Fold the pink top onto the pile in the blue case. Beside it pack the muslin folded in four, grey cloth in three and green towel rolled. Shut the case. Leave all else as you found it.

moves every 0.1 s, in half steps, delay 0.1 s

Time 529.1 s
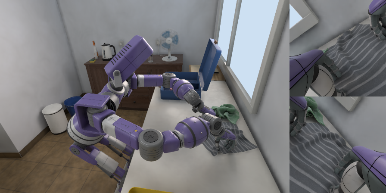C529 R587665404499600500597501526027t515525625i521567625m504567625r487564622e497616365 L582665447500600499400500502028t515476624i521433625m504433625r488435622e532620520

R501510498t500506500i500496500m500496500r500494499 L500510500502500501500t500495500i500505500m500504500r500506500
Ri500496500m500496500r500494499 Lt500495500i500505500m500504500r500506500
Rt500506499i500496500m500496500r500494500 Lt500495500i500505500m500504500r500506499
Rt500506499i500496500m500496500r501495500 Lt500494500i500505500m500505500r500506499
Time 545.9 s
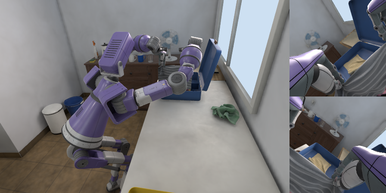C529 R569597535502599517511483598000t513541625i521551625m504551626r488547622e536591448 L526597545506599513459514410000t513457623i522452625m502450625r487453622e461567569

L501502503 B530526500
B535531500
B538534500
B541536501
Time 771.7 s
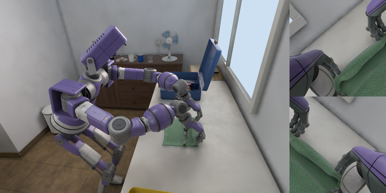C529 R552659417489599502599511493045t515517624i521577625m504577625r487577622e465613385 L561659458490599502407490534045t515483624i521423625m504423625r488423621e499611528

R507494498 L509494499499500496500
R504496499499500497500
hold
L500500500
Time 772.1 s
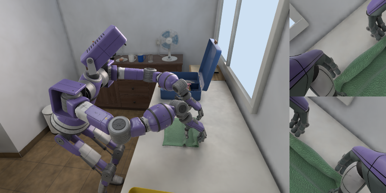C529 R553659417491600502599509493046t515517624i521577625m504577625r487577622e465613385 L562658458492600502406492534045t515483624i521423625m504423625r488423621e499611528

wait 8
R496486501501500498500t500506500i500495500m500495500r500494500 L496486501501500498500t500494500i500505500m500506500r500505500
R489472503499500496500t500511500i500490500m500489500r500490500 L489472501499500496500t500490500i500511500m500511500r500511500
R475466505500502494500t500505499i500498500m500499500r500495500 L476466503498500493500t501492499i500504500m500502500r500506500
R465468506500502494500t501516496i500492499m500497499r500496500 L464470508500500494500t500501500i500501500m500501500r500501500
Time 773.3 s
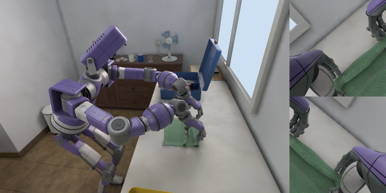C529 R551655418494600501600506493031t515524624i521570625m504570625r487570622e463612382 L560655458494600501406494534031t515476624i521431625m504430625r488430622e499609531

R457478510499500496500t500502500i500497500m500496500r500497500 L455480509499500496500t500498500i500503500m500503500r500502500
R450490512499500496500t500500501m500496500 L450488512499500496500t501490498i500508499m500505499r500503500
R446496512499500496500t500494502i500501501m500500501 L444496512499500496500t500499500i500502500m500502500r500502500e491500541
R446498512499500496500t501511497i500493498m500498499 L444498512499500496500t500499500i500501500m500501500r500501500e493496537
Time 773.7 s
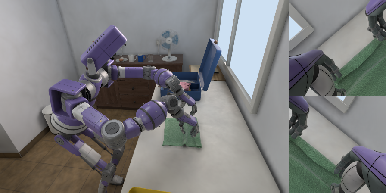C529 R543651419498600501600503492024t515529624i521567625m504567625r487567622e459612377 L552651460498600501406498534024t515473624i521434625m504432625r488432622e498609537

R446500512499500497500t500500501i500499500m500499500 L446500511t501489497i500507498m500505499
R446502512t500506499i500497500m500498500e476500476 L448502511t500501501i500499500m500501500
R448504511t499494501i500503501m500500501e477498478 L448504511500500500500t500497500i500502500m500501500
R448510511e477502480 L448510511t499507502i500496501m500498501
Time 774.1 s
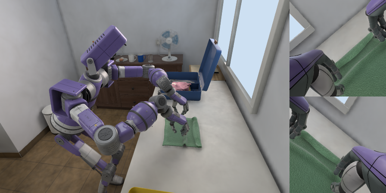C529 R531651422500600500600500492018t515532624i521564625m504566625r487567622e452613370 L540651462500600500406500534017t516468623i521437624m504435625r488433622e496609545

R450514512t500495501 L450514512
R450518512 L451518510
R459518510 L459518510
R470514508 L469514507i500499500
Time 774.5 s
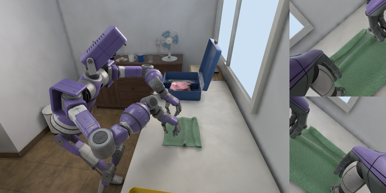C529 R520654424500600500600500492025t515527624i521566625m504567625r487567622e448615367 L529654465501600500406500534023t515472624i521434625m504434626r488433622e494612549

R484508503 L482506503
hold
hold
hold
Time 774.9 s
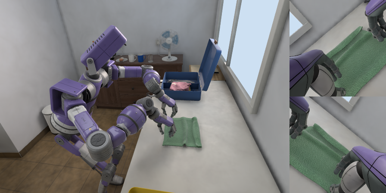C529 R517655425500600500600500492025t515527624i521566625m504567625r487567622e447616367 L526655465500600500406500534024t515473624i521434625m504434626r488433622e494612549

R507518498 L496518501500502500500
R511534497500498500500 L491536503
R509542497 L492544504
R504536499 L498538499
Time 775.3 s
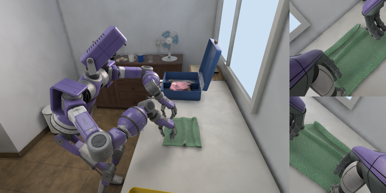C529 R519660425500600500600500493025t515527624i521566625m504567625r487567622e447617367 L525660466500600500406500535024t515473624i521434625m504434626r488433622e493614550

R502526501 L500526500499500502500
R500514500 L500514500
R500506500
hold
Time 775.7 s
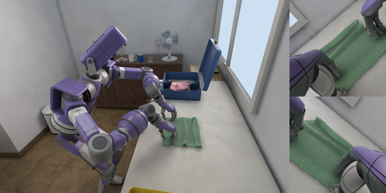C529 R519664425500600500600500493025t515527624i521566625m504567625r487567622e446620368 L525664466500600500406500535024t515473624i521434625m504434625r488433622e493617550

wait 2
L500504500
R500504500 Li500500501m500499500
R500506500 L500506500
L500506500
R500506500i500500501 L500508500500500500500
R500508500500500500500
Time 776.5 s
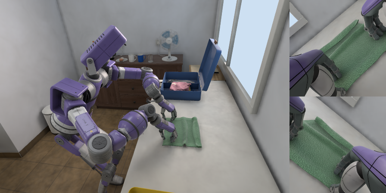C529 R519665425500600500600500493024t515527624i521566625m504566625r487567622e446620368 L525664466500600500406500535024t515473624i521434626m504434625r488433622e492618550

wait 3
Li500500499
Rt500501500i500501500
hold
Ri501502500 Li500499500
Rt500506500i500494500m500495500r500495500 Lt500495500i500503501m500504501r500505500
hold
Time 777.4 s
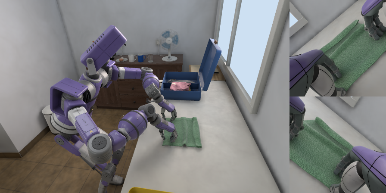C529 R519665425501600500600499493022t515528625i521565626m504565625r487565622e446621368 L525665466500600500406500535023t515472624i521434625m504435625r488434622e492618550

Ri500494500m500495500r500495500 Lt500495500i500505500m500505500r500505500
Rt500505500i500493500m500495500r500495500 Lt500495500i500507500m500505500r500505500
Rt500505500i500493500m500495500r500495500 Lt500495500i500506500m500505500r500505500
Rt500506499i500493499m500495500r500495500 Lt500495500i500506500m500505500r500505500
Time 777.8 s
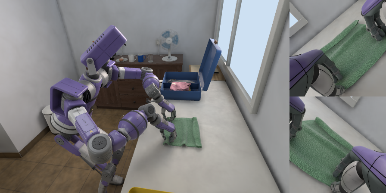C529 R519664425501600500600499493011t515533625i521558626m504559625r487559622e446621368 L525664466500600500406500535012t515467625i521440626m504440625r488440622e492618550

Rt500507499i500492499m500495500r500494500 Lt500495500i500507500m500505500r500505500
Ri500493499m500495500r500494500 Lt500494499i500507499m500505500r500505500
Rt500505500i500493499m500495500r500494500 Lt500494500i500507499m500505500r500505500
Rt500506500m500495500r500494500 Lt500493499i500507498m500505500r500505500
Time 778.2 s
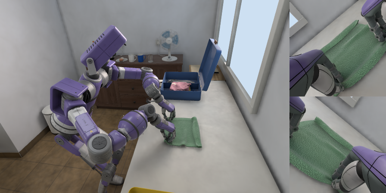C529 R519664425501600500600499493000t515537625i521550626m504553625r487551622e446621368 L525664466500600499406500535002t515463625i521447626m504446626r488447622e492618550

Rt500502500m500495500 Lt500498499m500506499r500505500
Rt500504498i499500500m500499499 Lt501489497i499507498m500503499r500504500
Rt501518493i499493497m500495497 Lt503474490i498514494m500506496
Rt503531486i498486493m501492495 Lt505462482i497520490m501509494
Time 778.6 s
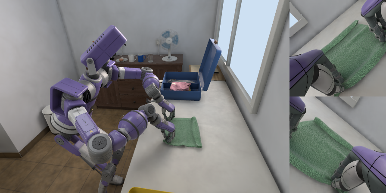C529 R519665425501600500600499493000t515539625i521548625m504551625r487547622e446621368 L525664466500600499406500535000t515463625i522449626m504448626r487452622e493618550

Rt505538480i498480490m501489494 Lt505459479i497523489m501511494
hold
hold
hold
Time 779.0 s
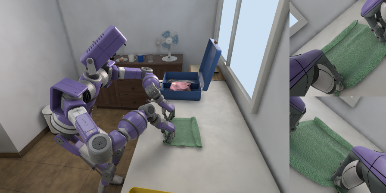C529 R519665425501600500600499493000t512545623i521548625m504550625r487547622e446621368 L525664466500600499406500535000t515462625i521449626m504448625r487453622e492618550

Li497524488m501512494
R501510498
hold
Lt505460479
R499508497
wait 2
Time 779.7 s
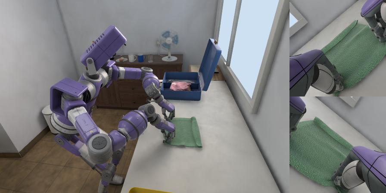C529 R519665425501600500600499493000t512546623i521548625m504550625r487547622e446621368 L525664466500600499406500535000t515462625i521449626m502449625r487453622e493618550

hold
hold
R501508498t507531483
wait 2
R508498496 L511498499500498500500
R516486495498498499500t507531482 L521488498501496498500
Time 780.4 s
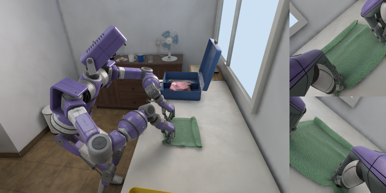C529 R519664425500600500600500493000t512547623i521548625m504550625r487547622e446621368 L525664465500600499406500535000t515461625i521449626m502449625r487453622e493617550

R523474495499496497500 L531476495501496496500
R525464495499496496500m501489494 L533468494501496496500
R523468495 L527470494499496496500m503514493
R518476495499498497500 L522476496499496496500t507469483
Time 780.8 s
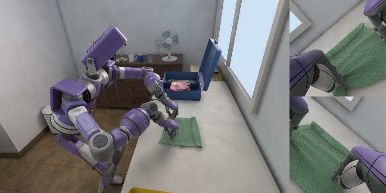C529 R524659423502600499600498495000t512548622i521548625m502550625r487547622e448618368 L531659464502600500405502532000t512451622i521454624m500447627r487453622e494615548

R509486497t504507498i499495498m502497499r500504500 L513486498
R502494501t504505498i500497498m502498499
Rt504506498
Rt504514494i499491496m501495497
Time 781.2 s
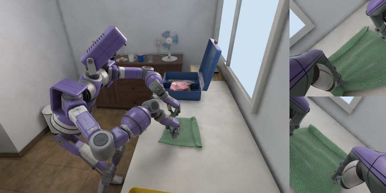C529 R526657423503600499600497496000t513546623i522550625m503551626r487551622e448617369 L533657464503600500405503531000t511450622i521455624m500446627r487453622e495614547

Rt504518492i498488495m501493497
Rt503511495i499492497m501496498
Rt502501499i500498499m500498499
R500502500t502497500i501500500m500499499
Rt501499500
Ri500499500m500499500
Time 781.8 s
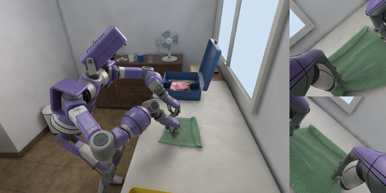C529 R526657423503600499600497496000t513545623i522551625m503551626r487551622e448617369 L533657464503600500405503531000t511450622i521455624m500446627r487453622e495614547

hold
hold
R486502506t501498500i500501500m500501500r500502500
R471506512t500490501i500508501m499509501r500508500
R464510514501504503500t500481501i501516501m499512500r500512500
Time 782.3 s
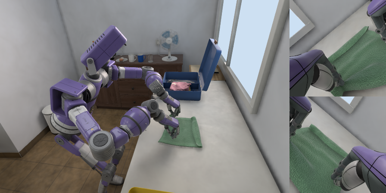C529 R523657424503600499600497496000t513542623i523553626m503554626r487554622e447618368 L533657464503600500405503531000t511450622i521455624m500446627r487453622e495614547

R465514512502506507500t501481501i501517502m501513500r500515500
R472516508i499512499m501511499r500511500
R481518507501502503500t501495500i498505499e495502496
R491516503
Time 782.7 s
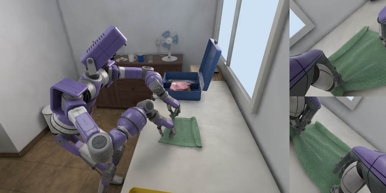C529 R517660426500600500600500493029t514524624i523569626m503568626r487568622e446619368 L533657464503600500405503531000t511450622i521455624m500446627r487453622e495614547

R497514501i499500500
R500514500
R500512500t501501501m501499500
R500510500
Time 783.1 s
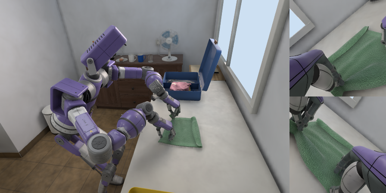C529 R516663426500600500600500493031t514524624i521569626m504570625r487569622e446620367 L533657464503600500405503531000t511450622i521455624m500446627r487453622e495614547

R500508500i500499499
R500506500
hold
hold
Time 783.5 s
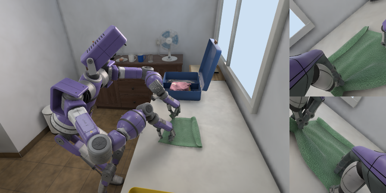C529 R516664426500600500600500493029t515525624i521569625m504569625r487569622e445621367 L533657464503600500405503531000t511450622i521455624m500446627r487453622e495614547

hold
R500504500t500501499
hold
R500506500
hold
R500506500m499501500 L500500500
Ri500501500r500498500
R500508500t500504500i500498500m500499500r500495500
Rt501509499i500496500m500497500
Rt501511498i499494499
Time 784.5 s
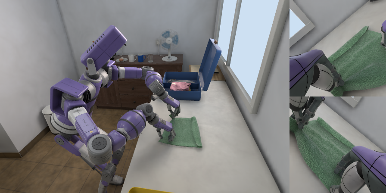C529 R516665426501600500600500493024t515528624i521567625m504567625r487565622e445621368 L533657464503600500405503531000t511450622i521455624m500446627r487453622e495614547

Rt501508498m500497499r500497500
Rt500502500i500498500m500498500r500497500
Rt500498501
Rt500496501i500501500r500498500
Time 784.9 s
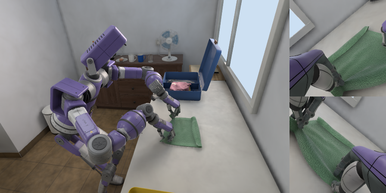C529 R517665426501600500600499493015t516534623i521563624m504564624r487562622e445621368 L533657464503600500405503531000t511450622i521455624m500446627r487453622e495614547

Rt500503499i500497499m500498500r500498500
Rt501515495i500491497m501494499
Rt503526489i500484495m501491498
Rt503524489i499485495m500492498r500499500
R500506500t503522489i499486495m500493498r500498500
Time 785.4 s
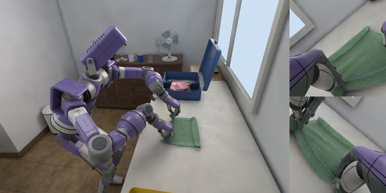C529 R517665426500600500600500493001t516542621i521558623m504559623r487560622e445621368 L533657464503600500405503531000t511450622i521455624m500446627r487453622e495614547

Rt503522489i499485495m500493498r500497500
R498508499t503523488i500484494m501492497r500497500
Rt503524488i499483494r500497500
Ri499483493m500491497
Rt503525487i499482493r500498500
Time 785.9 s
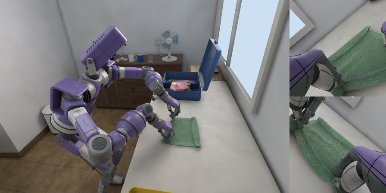C529 R517665427501600500600499493000t516543621i520558624m505558624r487556622e445621368 L533657464503600500405503531000t511450622i521455624m500446627r487453622e495614547

Rm500490497
Rt503526487r500498500
R498508499i499481492
Rt503527486m501491496
Ri498480492m501490496r500499500
R500508500r500499500
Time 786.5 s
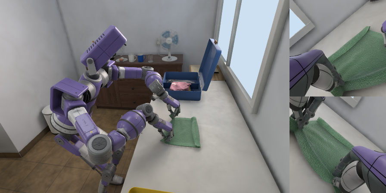C529 R517665426501600500600499493000t517542622i522558625m504557624r487553622e445621368 L533657464503600500405503531000t511450622i521455624m500446627r487453622e495614547

hold
R499506497t504528485r500499500
Ri503480491m501491496
R499508497
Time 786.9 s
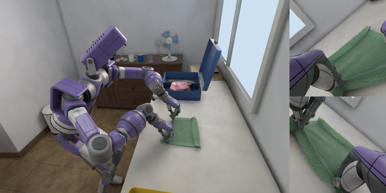C529 R517665427501600500600499493000t516542622i517557625m503555624r487552622e445621368 L533657464503600500405503531000t511450622i521455624m500446627r487453622e495614547

Rr500499500
Ri500479491m501491496
hold
Rt501529485
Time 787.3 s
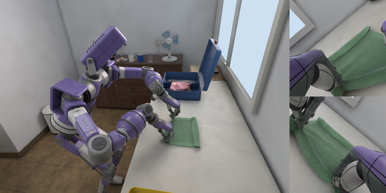C529 R517665426501600500600499493000t518542622i521557625m504554624r487551622e445621368 L533657464503600500405503531000t511450622i521455624m500446627r487453622e495614547

R499508502499500502500t500529485r500499500
hold
hold
Rt500529484m500494497
